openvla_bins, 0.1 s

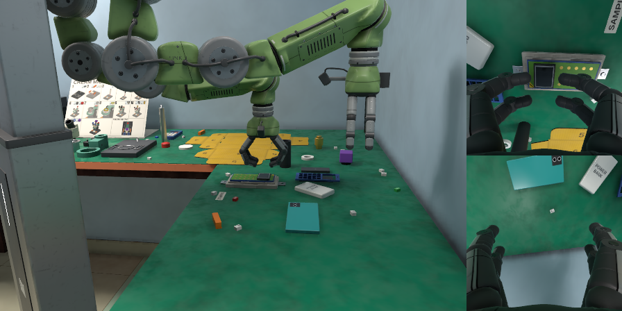R 275 -44 851, 3 96 27, 29 -27 92, 126, tips 18 -74 147, 18 73 147, -18 73 147, -18 -74 147. L 89 30 1142, 4 96 29, -99 -1 17, 34, tips 18 25 130, 18 -25 131, -18 -25 130, -18 25 131. Base. Camera 398, -3 -96 -27

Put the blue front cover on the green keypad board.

127 131 145 128 126 128 222 128 131 128 128 125 128 128 125 128 128 131 128 122 120 142 128 119 126 69 128 128 128 128 128 128 128 128 128 128 128 128 128 128 128
